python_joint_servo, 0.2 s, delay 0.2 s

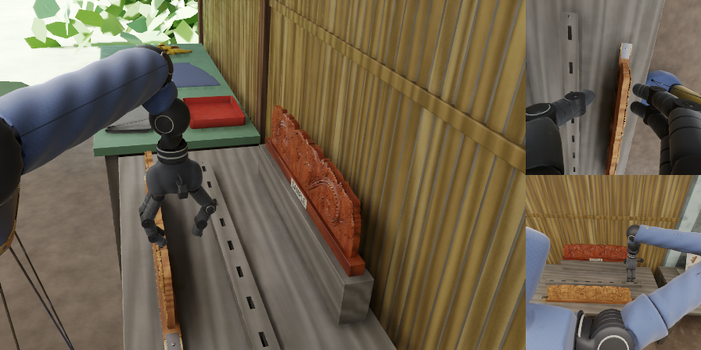R joints 143 64 -128 133 -84 22 -25, 532 -399 285, 2 0 -100, -100 4 -2, 56, tips 0 -40 176, 15 38 178, -15 38 178. Torso joints 656. Base. Camera 384 -1250 898, 32 82 -48, 94 -35 4
arm.servo_j([2.504, 1.124, -2.241, 2.323, -1.462, 0.379, -0.443])
arm.gripper.move(0.056)
arm.move_thumb(0.000, -0.040, 0.176)
arm.move_index(0.015, 0.038, 0.178)
arm.move_middle(-0.015, 0.038, 0.178)
torso.move(0.656)
base.move(0.000, 0.000, 0.000)

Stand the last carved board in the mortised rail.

arm.servo_j([2.529, 1.103, -2.267, 2.279, -1.463, 0.394, -0.481])
arm.move_middle(-0.015, 0.039, 0.178)
